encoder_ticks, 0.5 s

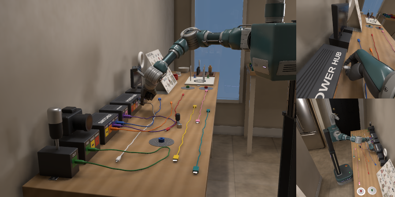R joints 92 54 -122 93 -129 88 -5, 560 -413 52, 45 -20 -87, -41 -91 0, 0, tips 1 43 120, 15 64 127, 7 45 63, -10 43 56, -22 42 51. Torso joints 738. Base. Camera 711 1233 454, -12 -97 -23, -99 12 -2
3100,2660,658,3109,584,3049,1993,0,1,43,120,15,64,127,7,45,63,-10,43,56,-22,42,51,738,0,0,2048

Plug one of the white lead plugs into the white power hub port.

3101,2669,655,3131,571,3053,2006,10,15,29,124,15,66,125,7,44,68,-10,41,61,-21,40,55,738,0,0,2047
